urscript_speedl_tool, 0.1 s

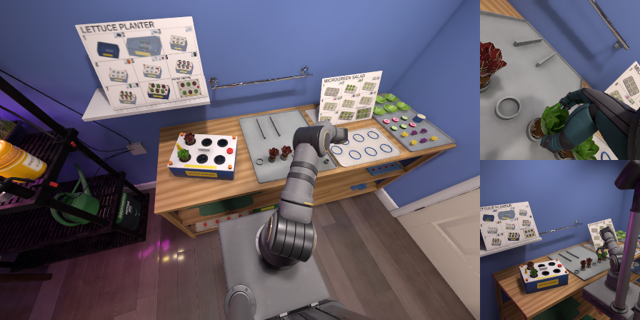R 402 690 586, 0 100 0, -10 0 100, 51, tips 13 7 104, 20 71 105, 6 71 105. Base. Head -13 55. Camera 1517, 0 82 58, 100 0 0

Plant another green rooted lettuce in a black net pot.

speedl(in_tool([0.004, 0.000, -0.077, 0.00, 0.00, 0.00]), a=5)
rq_move(140)
set_thumb([0.000, 0.000, 0.000])
set_index([0.000, 0.000, 0.000])
set_middle([0.000, 0.000, 0.000])
set_base([0.000, 0.000, 0.00])
set_head([0.00, 0.00])
